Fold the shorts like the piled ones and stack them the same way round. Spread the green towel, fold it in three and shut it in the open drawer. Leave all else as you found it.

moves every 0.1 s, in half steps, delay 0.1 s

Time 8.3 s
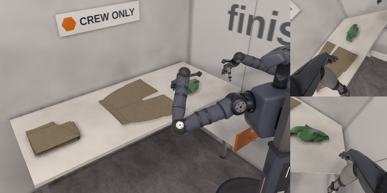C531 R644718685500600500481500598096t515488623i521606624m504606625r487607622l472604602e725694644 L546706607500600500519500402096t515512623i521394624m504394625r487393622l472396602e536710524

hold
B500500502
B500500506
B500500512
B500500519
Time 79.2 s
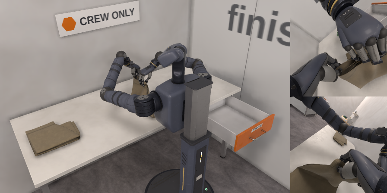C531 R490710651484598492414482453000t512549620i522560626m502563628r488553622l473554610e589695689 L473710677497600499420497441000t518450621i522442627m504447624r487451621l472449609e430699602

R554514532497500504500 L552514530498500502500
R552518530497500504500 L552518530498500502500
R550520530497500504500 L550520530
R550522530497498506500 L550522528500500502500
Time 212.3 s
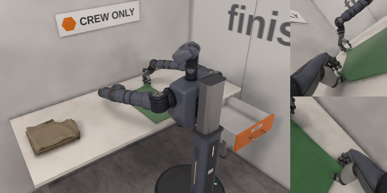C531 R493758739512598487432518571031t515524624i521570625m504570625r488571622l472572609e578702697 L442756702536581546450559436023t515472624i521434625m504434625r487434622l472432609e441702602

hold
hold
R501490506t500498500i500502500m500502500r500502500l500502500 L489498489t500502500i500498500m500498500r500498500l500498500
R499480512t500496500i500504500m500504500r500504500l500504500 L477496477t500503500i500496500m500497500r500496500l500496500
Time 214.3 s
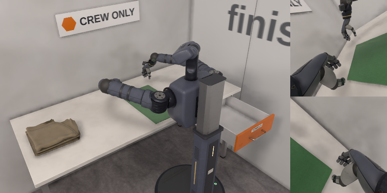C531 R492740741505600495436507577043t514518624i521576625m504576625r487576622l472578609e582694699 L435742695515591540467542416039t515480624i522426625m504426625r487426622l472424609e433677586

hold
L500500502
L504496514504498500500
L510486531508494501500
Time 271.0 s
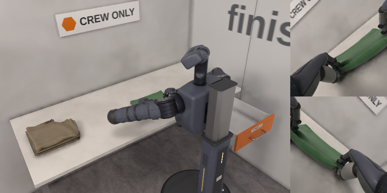C531 R529759679473590535445456571002t516541623i522559626m503557625r487552623l473552610e625711684 L485759649478590538545544423000t518454621i522438627m504443625r488448622l473446609e443716562

hold
hold
R497486504496500497500 L498486504496500497500
R495470507491500493500 L497472506489500495500
R495464509489500493500 L493466509489500493500
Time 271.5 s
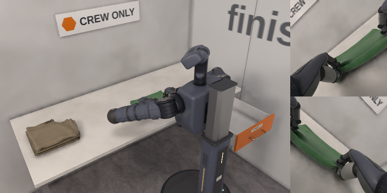C531 R529757680475591533444458572002t516541623i522559626m503557625r487552623l473552609e625710684 L485757650479591536546542422000t518454622i522438627m504443625r488448622l472446609e443715562

R495466511489500493500e499462508 L493466511489500493500
R494468513489500491500 L492464513489500493500
R492468515491500491500 L492466513489500493500e495468511
R490470515491500493500 L490470515489500493500e495468511
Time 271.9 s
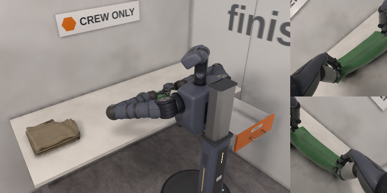C531 R528750682480595526442468575002t516541623i522558626m503557625r487552623l473552609e625703685 L483750652484595528548532418000t518454622i522438627m504443625r488448622l472446609e442709564

R488472518489500493500 L488470518489500493500e497472510
R486472520489500491500 L486472520489500493500e499472512
R486474520491500491500 L486474518489500495500e502476514
R491484511 L491484511494500497500
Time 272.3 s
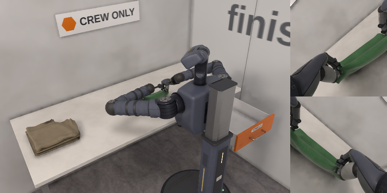C531 R525744685486597518440477577002t516541623i522558626m503557625r487552623l473552609e623697686 L481744656488597520549523416000t518454622i522438627m504444625r488448622l472446609e441703566

R498494504
hold
hold
hold
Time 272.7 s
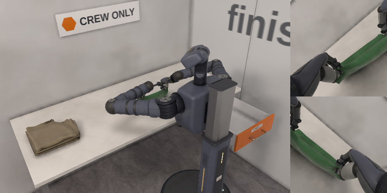C531 R524743686487598517440479577002t516541623i522558626m503557625r487552623l473552609e622696687 L480742657489598518550521416000t518454622i522438627m504444625r488448622l472446609e441701567

hold
hold
L498502500
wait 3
R500496500 L500496500
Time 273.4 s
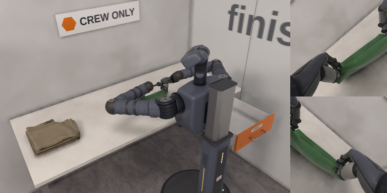C531 R524743686487598517440479577002t516541623i522558626m503557625r487552623l473552609e622696687 L480743657489598518550521416000t518454622i522438627m504444625r488448622l472446609e441702567

R500486500e500488500 L500486500e500484500
R500470500e500472500 L500470498e500470500
R502458500e500460500 L500458498e500460500
R502450498e500456500 L502448498e500456502
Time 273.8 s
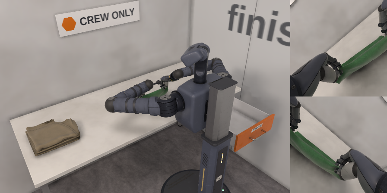C531 R524738687487598517440479577002t516541623i522558626m503557625r487552623l473552609e622693687 L480738657489598518550521416000t518454622i522438627m504444625r488448622l472446609e441698567

R500452500e500458500 L500452500e500456502
R500462500e500464500 L500464500e500462500
R500466500e500464500 L500466500e500464500
R500462500e500462500 L500462500e500464500
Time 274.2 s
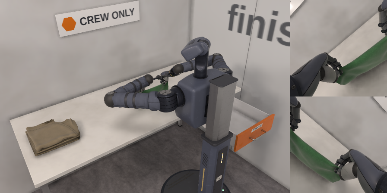C531 R525729687487598517440479577002t516541623i522558626m503557625r487552623l473552609e622684687 L480729657489598518550521416000t518454622i522438627m504444625r488448622l472446609e441689567

R500462500e500462500 L500460500e500462500
R500460500e500460500 L500460500e500460500
R500460498e500460500 L500462500e500460500
R500460500e500458500 L500462498e500460500
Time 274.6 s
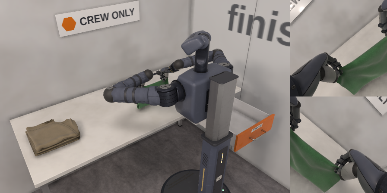C531 R524720687487598517440479577002t516541623i522558626m503557625r487552623l473552609e622675687 L480720657489598518550521416000t518454622i522438627m504444625r488448622l472446609e441681567

R502464500e500462500 L500464498e500464500
R502472500e500470500 L500470500e500470500
R500484500e500478500 L500482500e502476500
hold
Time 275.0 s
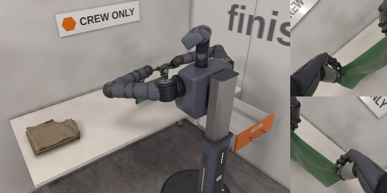C531 R525714686487598517440479577002t516541623i522558626m503557625r487552623l473552609e622667687 L480713657489598518550521416000t518454622i522438627m504444625r488448622l472446609e441673567

hold
hold
L500498500
hold
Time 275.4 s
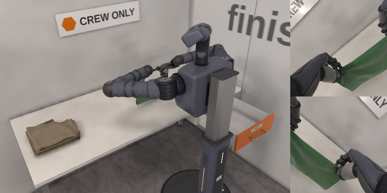C531 R524713687487598517440479577002t516541623i522558626m503557625r487552623l473552609e622666687 L480713657489598518550521416000t518454622i522438627m504444625r488448622l472446609e441671567

hold
hold
hold
hold
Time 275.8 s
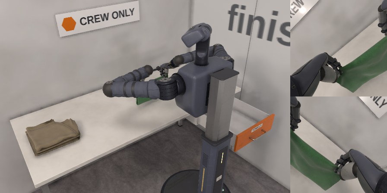C531 R524713687487598517440479577002t516541623i522558626m503557625r487552623l473552609e622666687 L480713657489598518550521416000t518454622i522438627m504444625r488448622l472446609e441671567

hold
hold
hold
hold
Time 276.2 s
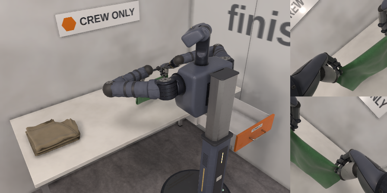C531 R524713687487598517440479577002t516541623i522558626m503557625r487552623l473552609e622666687 L480713657489598518550521416000t518454622i522438627m504444625r488448622l472446609e441671567

hold
hold
hold
hold
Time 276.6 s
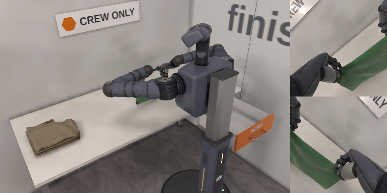C531 R524713687487598517440479577002t516541623i522558626m503557625r487552623l473552609e622666687 L480713657489598518550521416000t518454622i522438627m504444625r488448622l472446609e441671567

hold
hold
hold
hold
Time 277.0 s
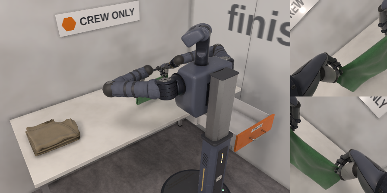C531 R524713687487598517440479577002t516541623i522558626m503557625r487552623l473552609e622666687 L480713657489598518550521416000t518454622i522438627m504444625r488448622l472446609e441671567

hold
hold
hold
hold
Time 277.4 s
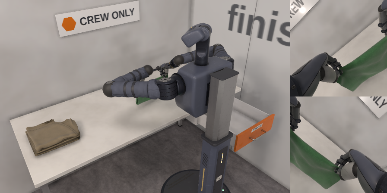C531 R524713687487598517440479577002t516541623i522558626m503557625r487552623l473552609e622666687 L480713657489598518550521416000t518454622i522438627m504444625r488448622l472446609e441671567

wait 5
B500500496
B500500490
B500500482
B500500474
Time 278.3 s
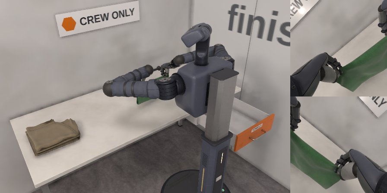C531 R527713687488598517442479578002t516541623i522558626m503557625r487552623l473552609e624666686 L481713658490598519548521415000t518454622i522438627m504444625r488448622l472446609e441671569

R504500500 L502500502 B500500467
B500500460
B500500454
R502498502 L502498500 B500500448
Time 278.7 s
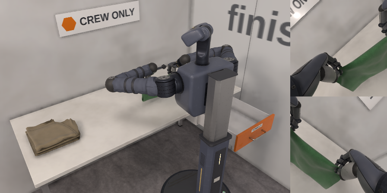C531 R541713692490598519450479584002t516541623i522558626m503557625r487552623l473552609e636666681 L493713668492598520539521410000t519454622i522438627m504444625r488448622l472446609e443672582

R502498502498502500500 B500500443
B500500437
R502500500500500500500 L502500500 B500500433
B500500429
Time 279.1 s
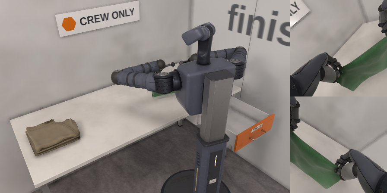C531 R566713696493598519467480592002t515541623i522558626m503557625r487552623l473552609e656666668 L514713681496598521522521405000t519454622i522437627m505444625r488448622l472446609e449671604

B500500425
B500500422
L502498500 B500500420
Li498531486 B500500418
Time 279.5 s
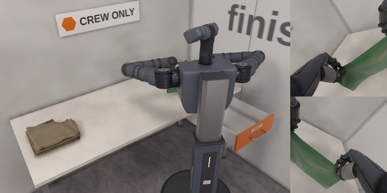C531 R598713695498598521489479597002t515541623i522558626m503557625r487552623l473552609e679666647 L544713692500598521499521402000t520454622i522437627m505444625r488448622l472446609e463672632

B500500417
B500500417
B500500417
B500500418
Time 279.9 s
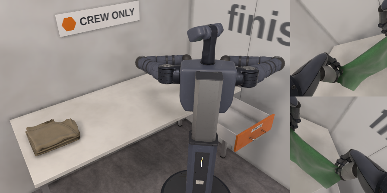C531 R631713685503598520514479597002t514541623i522558626m503557625r487552623l473552609e698666619 L579713696506598520475521406000t520453622i520437627m505445624r488448622l472446609e485672658

B500500420
B500500422
B500500425
B500500430
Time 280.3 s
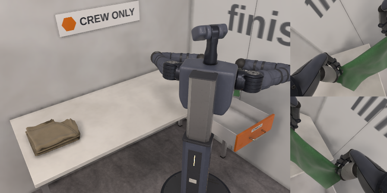C531 R660713667508598519537479591002t514541623i522558626m503557625r487553623l473552609e709666587 L612713691510598518453521414000t521453621i520437627m505445624r488448622l472446609e512671677

B500500434
L496500500 B500500439
B500500444
B500500450
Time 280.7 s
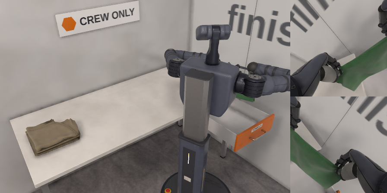C531 R680713649511598517554479582002t513541623i522558626m503558625r487553623l473552609e712666559 L637713681514598516437521425000t521453621i520437627m505445624r488448622l472446609e537671687

R498498500 B500500455
B500500462
B500500469
Rr501497499 B500500477
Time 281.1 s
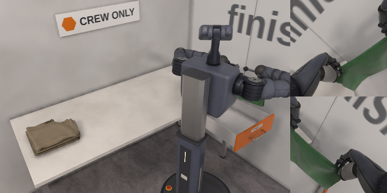C531 R691713634514598516564479574002t513541623i522558626m503558626r487553623l473552609e710666540 L652713672516598514428521434000t522453621i520437627m505446624r488448622l472446609e556672691

B500500484
R498500502 L496500502 B500500491
hold
hold
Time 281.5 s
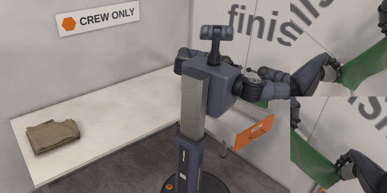C531 R694713630514598515567479571002t513541623i522557626m503558626r487553623l473552609e709666533 L657713669516598514425521437000t522453621i520437627m505446624r488448622l472446609e563672692

hold
hold
R503514510498502500500 L510514513504504502500
R506528519494502503500 L520528528506506501500
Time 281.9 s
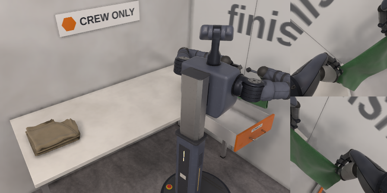C531 R694713630514598515567479571002t513541623i522557626m503558626r487553623l473552609e709666533 L657713669516598514425521438000t522453621i520437627m505446624r488448622l472446609e562672692

R507534521492502503500 L522536534506508501500
R507534521492502503500 L522536534508508501500
R504536518494504503500 L520536528508508501500
R504536516494504503500 L519536524508508501500
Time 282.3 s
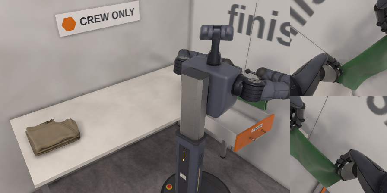C531 R695721635512599509569485571002t513541623i522557626m503558626r487553623l473552609e709669539 L662721676516597518421523443000t522453621i520437627m505446624r488448622l472446609e563674692

R506536513494502503500 L517536520508508499500
R506538513492502503500e496508521 L514540518508508499500e502510498
R505540509492504503500e496508519 L512542513508508501500
R505538507494504503500 L509540509508506501500
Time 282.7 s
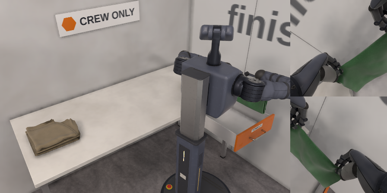C531 R696729638510599504570490570002t513541623i522557626m503558626r487553623l473552609e707672544 L665729681517596523418526450000t522452621i520437627m505446624r488448622l472446609e563677691

R502542504496502502500 L507540505506504499500
R504542502 L504542503
R504544502 L502542502
R502544502 L502544502500500500500
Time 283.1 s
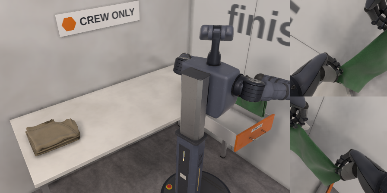C531 R697739638509600501571493570002t513541623i522557626m503558626r487553623l473552609e706676547 L667739682517595525416528453000t522452621i520437627m505446624r488448622l472446609e565682690

R502546502 L502546502
R502546500e495518505 L502548502e507520491
R502548500i497475488e495516505 L500548502e507518491
R502546500 L500544500
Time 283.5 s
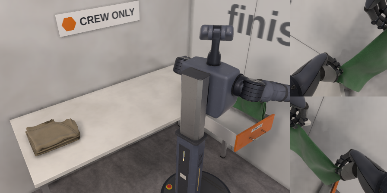C531 R697749639509600501571493570002t513541623i522557626m503558626r487553623l473552609e705681548 L668749682517595525416528453000t522452621i520437627m505446624r488448622l472446609e566687688

R500528500 L498528500
hold
R498498500 L498500500
hold
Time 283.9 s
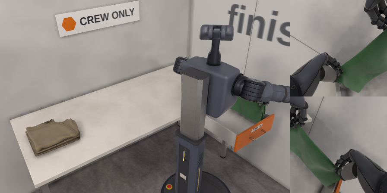C531 R698754639509600501571493570002t513541623i522557626m503558626r487553623l473552609e704684548 L667754683517595525416528453000t522452621i520437627m505446624r488448622l472446609e566690687

hold
hold
R502498498 L502498500
R502498496
